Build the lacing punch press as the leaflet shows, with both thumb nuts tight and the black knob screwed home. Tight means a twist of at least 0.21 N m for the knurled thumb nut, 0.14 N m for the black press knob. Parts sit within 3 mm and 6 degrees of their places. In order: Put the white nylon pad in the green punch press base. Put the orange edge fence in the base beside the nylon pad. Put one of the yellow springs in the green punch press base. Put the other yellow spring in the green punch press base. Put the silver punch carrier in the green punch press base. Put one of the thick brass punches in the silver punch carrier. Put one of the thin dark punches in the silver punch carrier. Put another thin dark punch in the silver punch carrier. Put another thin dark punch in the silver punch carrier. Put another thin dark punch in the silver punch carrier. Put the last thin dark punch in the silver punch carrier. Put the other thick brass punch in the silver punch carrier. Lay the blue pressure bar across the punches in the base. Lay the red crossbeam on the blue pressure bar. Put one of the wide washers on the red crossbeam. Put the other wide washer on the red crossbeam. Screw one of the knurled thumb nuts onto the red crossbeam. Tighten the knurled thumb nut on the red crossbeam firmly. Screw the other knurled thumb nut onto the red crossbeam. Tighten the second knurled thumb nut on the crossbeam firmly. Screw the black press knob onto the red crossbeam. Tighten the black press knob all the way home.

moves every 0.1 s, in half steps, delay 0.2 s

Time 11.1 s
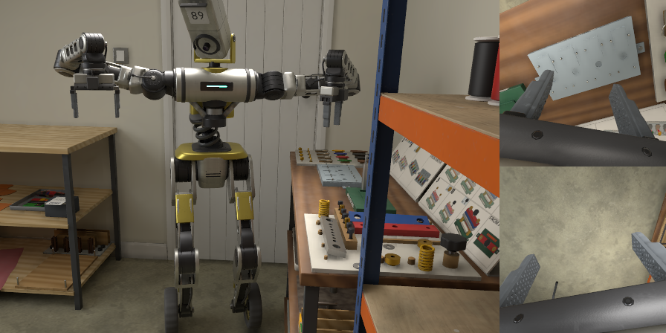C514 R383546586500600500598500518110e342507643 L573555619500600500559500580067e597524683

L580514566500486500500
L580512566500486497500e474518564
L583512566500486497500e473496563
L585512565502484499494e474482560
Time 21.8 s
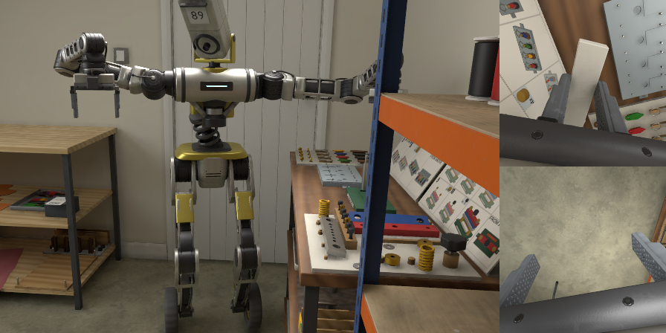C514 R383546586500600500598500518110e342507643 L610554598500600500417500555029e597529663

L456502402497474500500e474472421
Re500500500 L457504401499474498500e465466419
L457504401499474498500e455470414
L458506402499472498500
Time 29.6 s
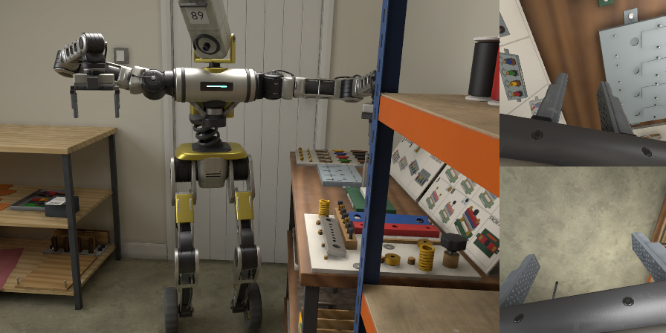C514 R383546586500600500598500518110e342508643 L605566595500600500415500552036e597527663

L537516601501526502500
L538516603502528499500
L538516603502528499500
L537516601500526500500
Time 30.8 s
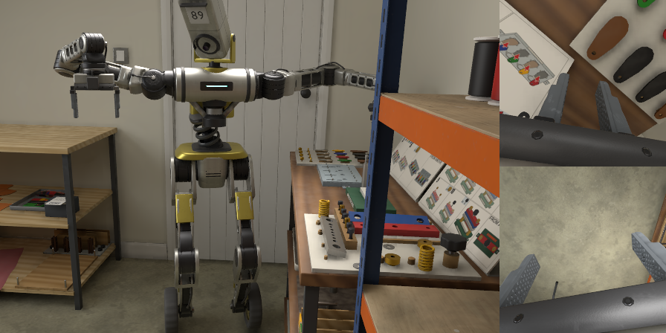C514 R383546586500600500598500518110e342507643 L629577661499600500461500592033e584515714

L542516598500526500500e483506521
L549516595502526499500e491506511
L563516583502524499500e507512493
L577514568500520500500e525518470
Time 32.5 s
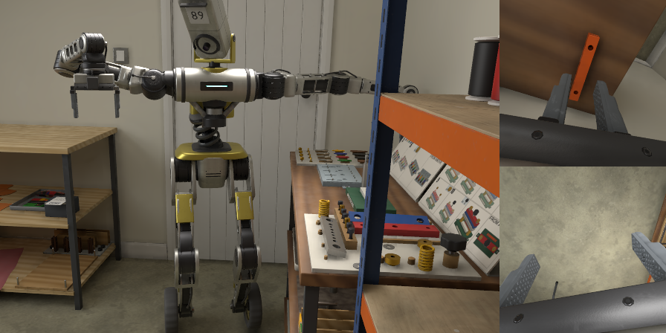C514 R383546586500600500598500518110e342508643 L663586696500600500494500600028e591523702

L500544500
L502536499
L502522499
L500510500
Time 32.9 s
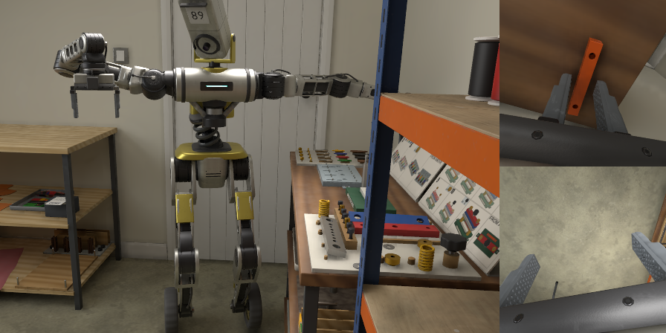C514 R383546586500600500598500518110e342508643 L662595695500600500494500600028e592525701

hold
hold
hold
L500500500500500500472
hold
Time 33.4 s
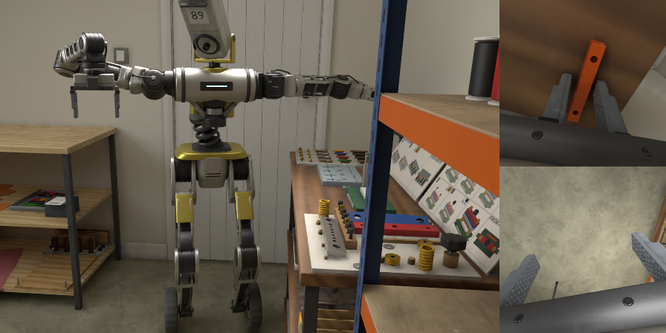C514 R383546586500600500598500518110e342508643 L663597695500600500494500600028e592526700

hold
hold
L500490500
L500472500
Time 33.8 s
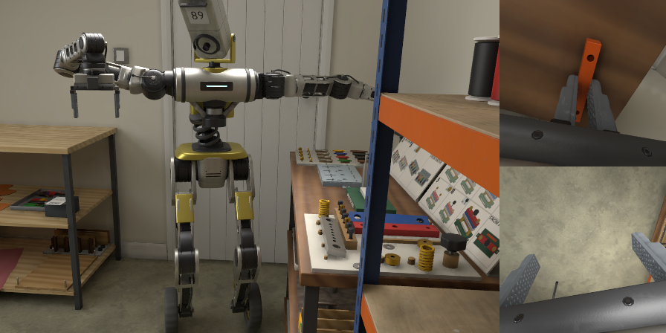C514 R383546586500600500598500518110e342508643 L663597695500600500494500600013e592526700

L495448496500498500500
L486422488500494500500
L472414473500492500500
L455422453500490500500e473474548
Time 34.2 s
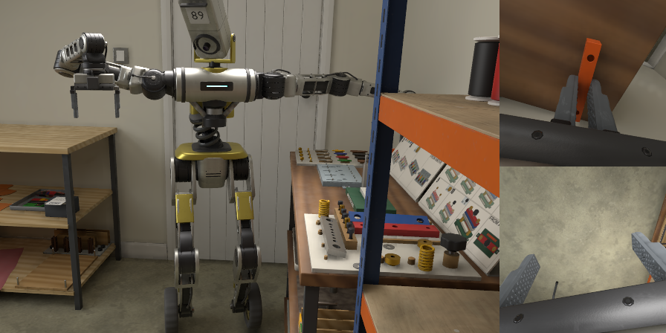C514 R383546586500600500598500518110e342508643 L662589695500600500493500600013e591524702

L439440438500490500500
L430460427500492500500
L423476422498492501500
L421482419498490501500
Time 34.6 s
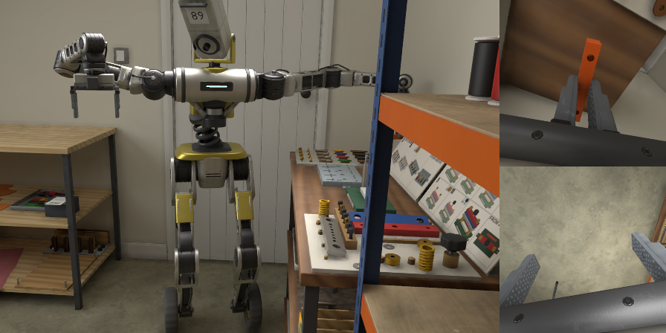C514 R383546586500600500598500518110e342508643 L652573684501600501487499599013e586518712

L421482419500490503500
L422482420500492503500e500498500
L424484419497492502500e505504494
L423482417497490502500e509504489
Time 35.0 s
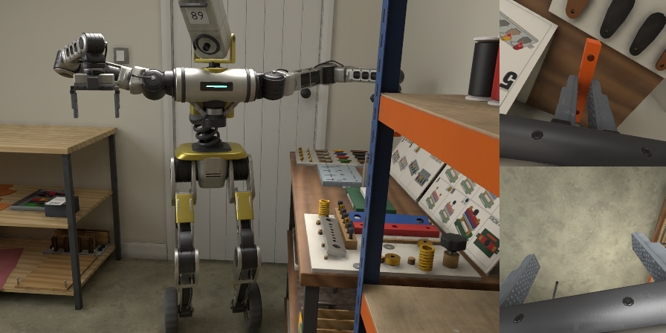C514 R383546586500600500598500518110e342508643 L635569667501600501480499598013e582514717

L421482419500490503500e515504480
L422482420501492502500
L422484420498492501500
L423482422498492501500
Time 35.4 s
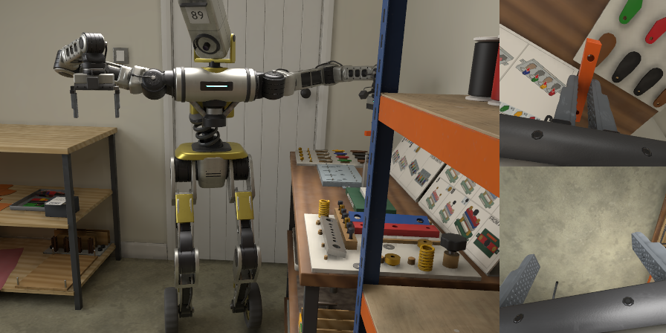C514 R383546586500600500598500518110e342507643 L619565650500600500473500596013e584515714

L423480422498492501500
L425482421501490502500
L425482421501490502500
L423482422498492501500
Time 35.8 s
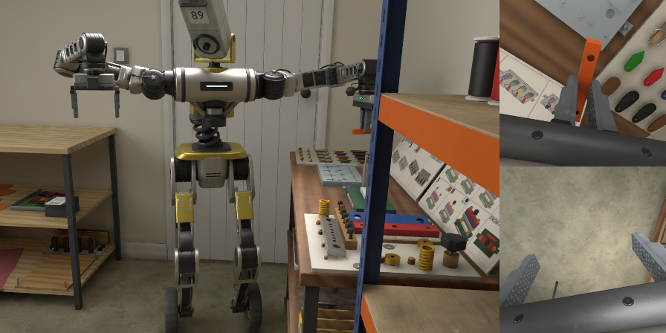C514 R383546586500600500598500518110e342508643 L602561633500600500468500595013e589516706

L423482422498492501500
L423482422500490500500
L426482422500490500500
L430482424498492501500
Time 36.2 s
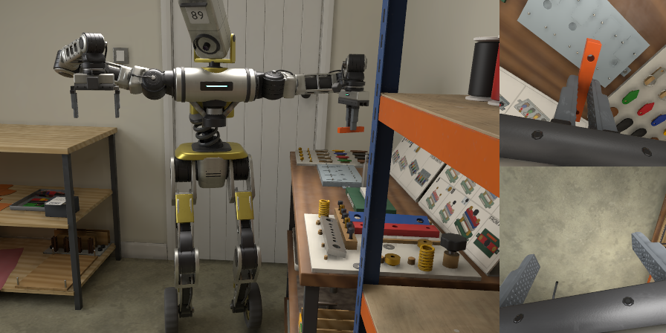C514 R383546586500600500598500518110e342508643 L586557617500600500462500592013e596521688

L442488438498494501500e497514409
L459496458500496500500
L477502477500496500500
hold
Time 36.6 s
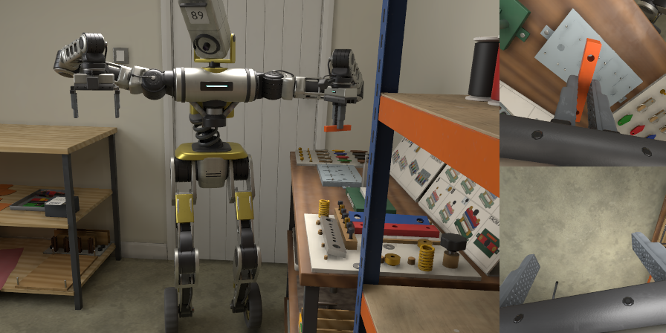C514 R383546586500600500598500518110e342508643 L572554602500600500456500590013e597527665

hold
L500500500
hold
B500500496
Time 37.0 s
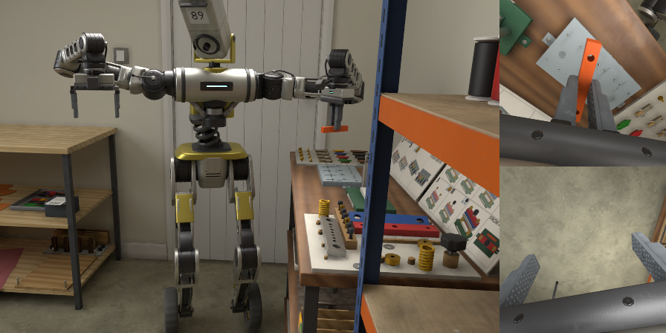C514 R383546586500600500598500518110e342508643 L570554600500600500455500589013e596527661

B500500487
B500500473
R498500501 B500500459
L499500498 B500500446
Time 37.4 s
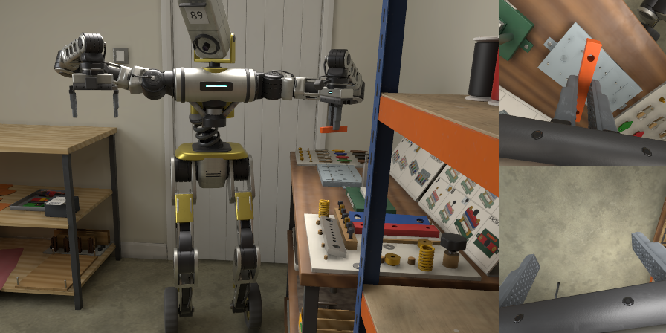C514 R381546588500600500599500516110e341508645 L568554598500600500458500591013e596527659

R498500501 B500500437
L497500500 B500500430
R498500501 B500500427
B500500426
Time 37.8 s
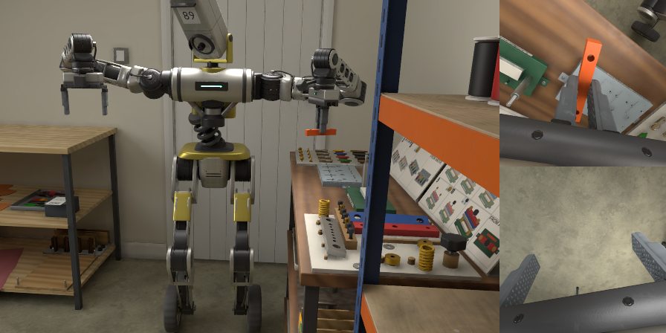C514 R367546603500600500600500499110e338508664 L554554582500600500473500596013e592527639

B500500428
B500500432
B500500440
B500500451
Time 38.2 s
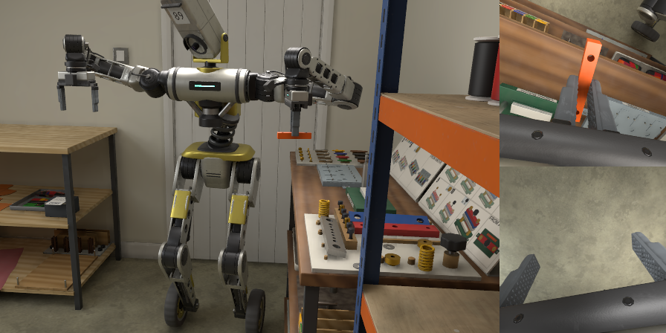C514 R355546624500600500598500480110e339508693 L534554566500600500492500600013e581527613

R502500499 L502500499 B500500464
B500500478
L503500500 B501500491
R502500499 B505500499
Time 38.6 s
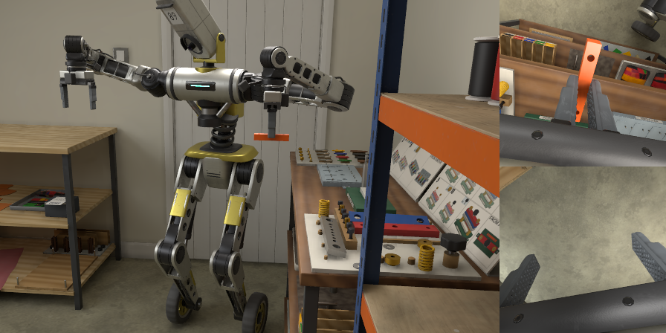C514 R349546642500600500593500464110e343508712 L515554557500600500508500600013e570527596

B512500501
B520500500
B529500500
B537500500
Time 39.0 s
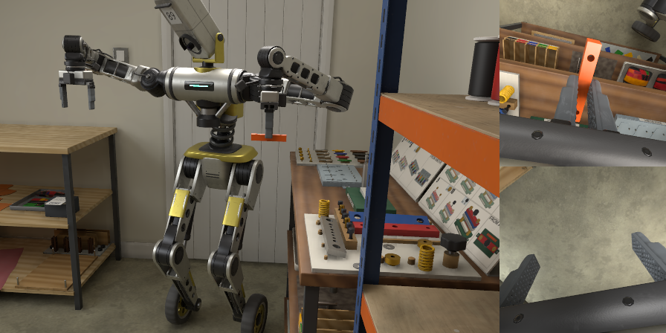C514 R347546640500600500593500464110e342508711 L514554554500600500509500600013e569527592

B544500500
B550500500
B556500500
B561500500
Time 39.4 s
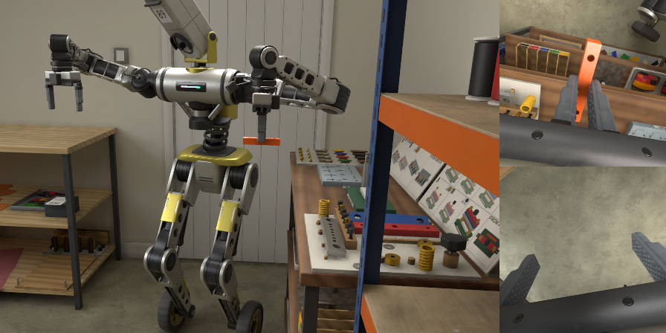C514 R341546624500600500593500464110e337508697 L508554538500600500509500600013e563527579

B565500500
B567500500
B570500500
B571500500
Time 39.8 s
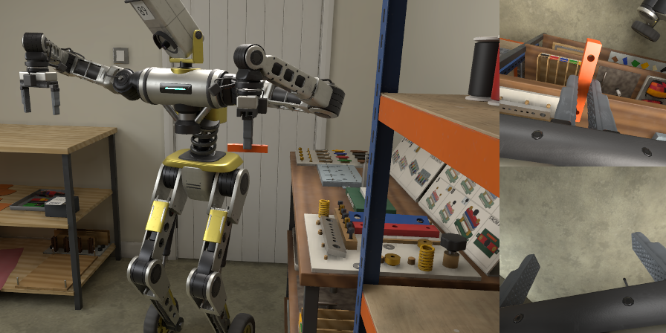C514 R332546599500600500593500464110e328508673 L498554513500600500509500600013e554527554

B572500500
B571500500
B569500500
B566500500
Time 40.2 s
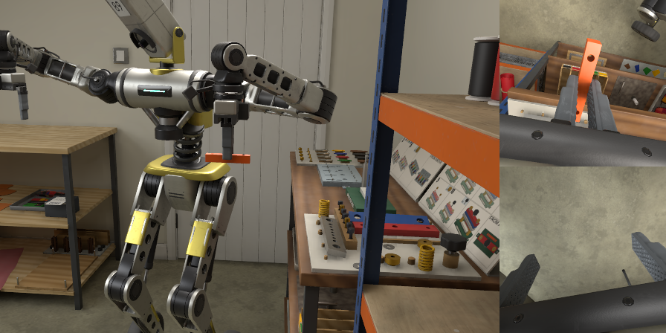C514 R320546571500600500593500464110e317508644 L487554485500600500509500600013e543527526

B562500501
B558500501
B553500500
B547500500
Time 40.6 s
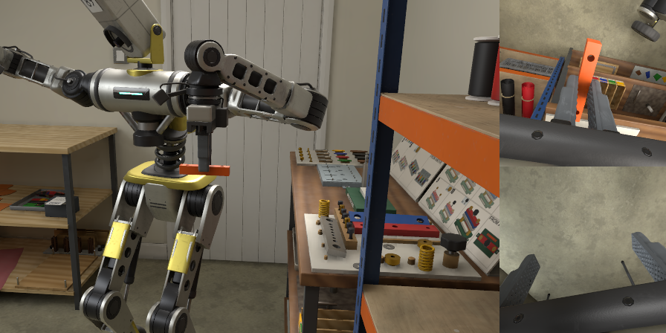C514 R310546544500600500593500464110e306508617 L477554458500600500509500600013e532527499

B540500500
B532500500
L501498502 B525500500
B517500500
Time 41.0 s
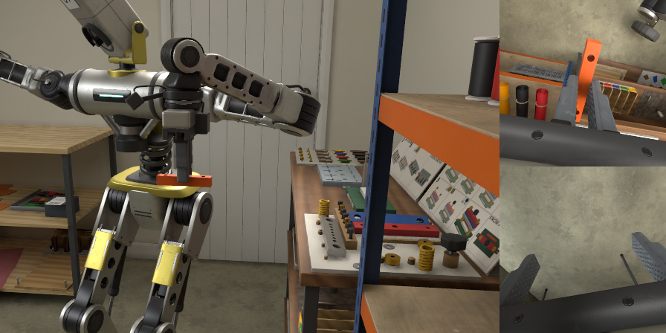C514 R303546526500600500593500464110e299508598 L470554440500600500509500600013e525527480

B509500500
B503500502
B502500506
B505500513
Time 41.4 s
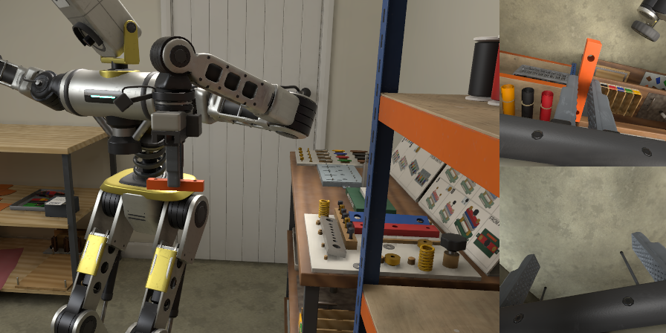C514 R301547520500600500593500464110e296508591 L468554434500600500509500600013e522527472

R499500498 B509500521
B512500528
R500500497 B515501533
L501500502 B517501539
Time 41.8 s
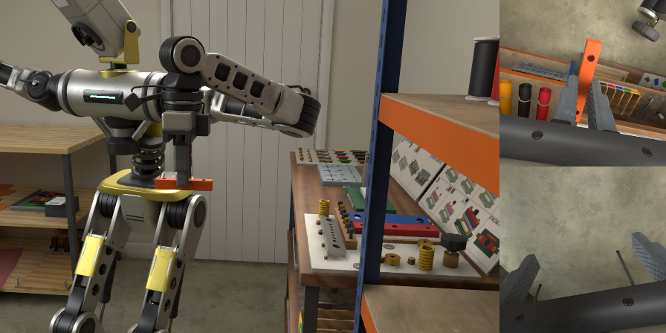C514 R302546513500600500595500468110e294508584 L472554435500600500504500600013e524527475

B519501546
B522501552
L502500499 B524501557
B526501562
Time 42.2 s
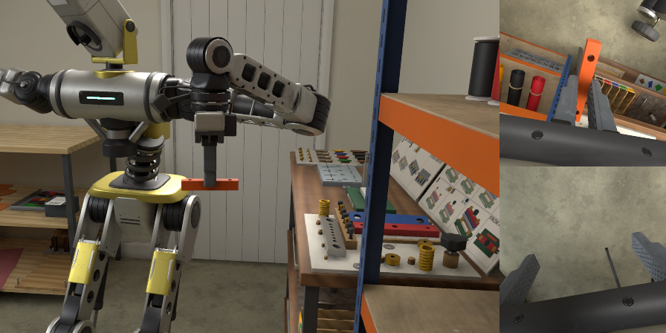C514 R306546491500600500598500480110e289508563 L485554435500600500492500600013e531527481

B528502566
R502500499 B530502570
B531502574
L501500502 B532502578
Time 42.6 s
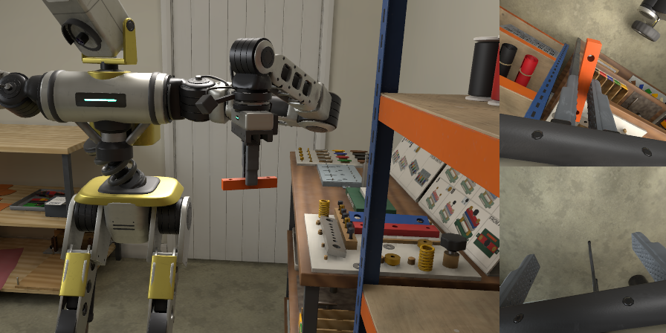C514 R316546460500600500600500499110e286508528 L503554439500600500473500596013e539527492

B533503580
B535503582
B535503584
B536502585
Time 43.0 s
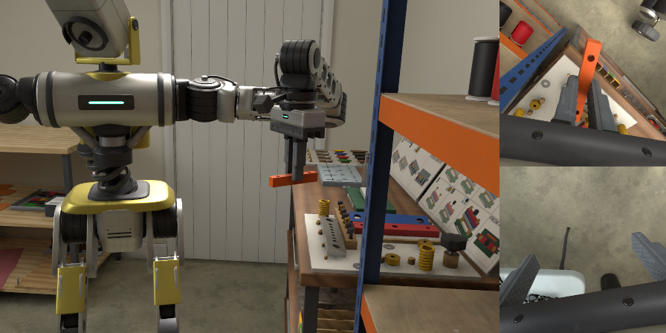C514 R337546425500600500597500523110e292508485 L524554448500600500451500587013e546527508

B536502586
B536503586
B535503585
B535503583
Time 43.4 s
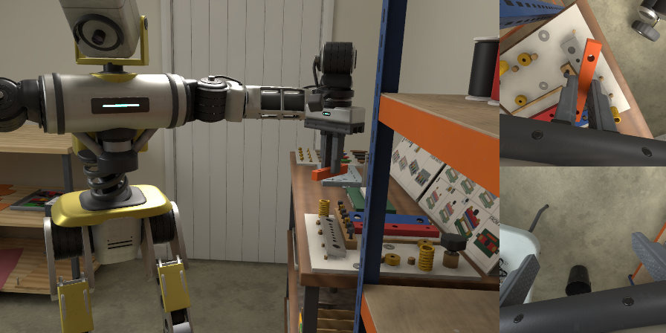C514 R369547393500600500588500547110e309508440 L543554463500600500431500572013e550527527

B534503582
B534503580
B532502577
B531502574
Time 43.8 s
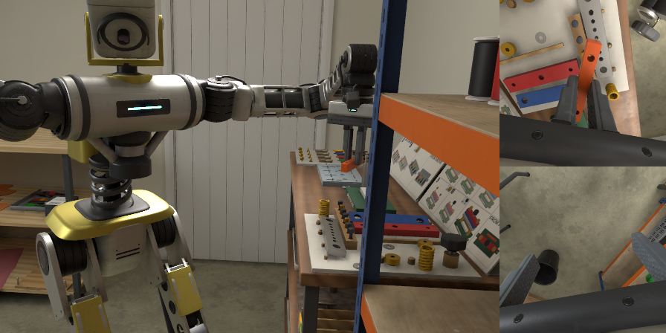C514 R407547371500600500574500567110e338508402 L558554482500600500415500553013e549527546

B529502570
L500500500 B528501566
B526501562
L499500498 B524501557
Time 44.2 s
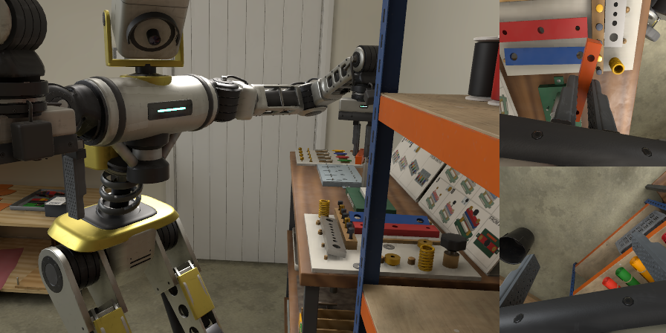C514 R443546360500600500558500582110e370508374 L567554502500600500406500533013e543527562

B521501551
B519501545
R497500500 B516501539
B514501533
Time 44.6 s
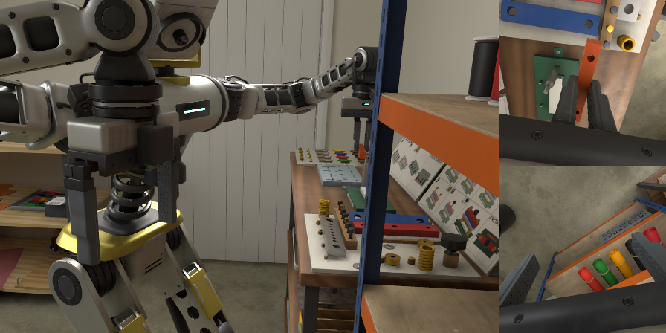C514 R472546357500600500544500590110e398508359 L570554517500600500401500517013e537527573

B511500527
B509500520
L500498497 B506500513
R499500498 B503500506
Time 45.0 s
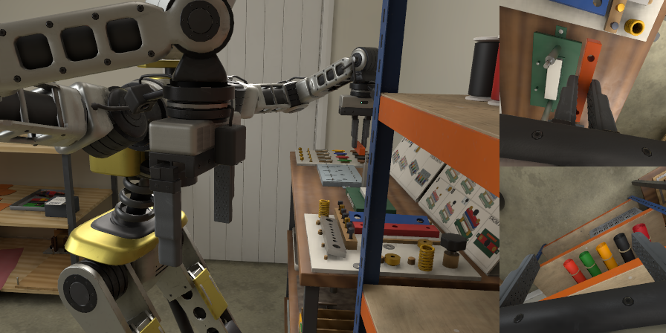C514 R488546358500600500535500594110e416508352 L571554526500600500400500508013e533527580

hold
hold
hold
hold
